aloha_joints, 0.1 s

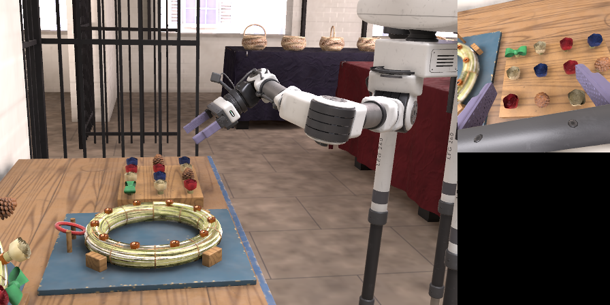R joints -36 94 82 134 137 93 -88, 712 -201 164, 82 -11 -57, -13 -99 0, 110. Torso joints 578. Base. Camera 1174 1117 482, -38 -89 -26, -92 39 2
[-0.628, 1.633, 1.428, 2.344, 2.395, 1.625, -1.542, 1.00, 0.578, 0.000, 0.000, 0.000]

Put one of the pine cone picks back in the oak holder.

[-0.618, 1.619, 1.462, 2.356, 2.427, 1.645, -1.576, 0.64, 0.578, 0.000, 0.000, 0.000]
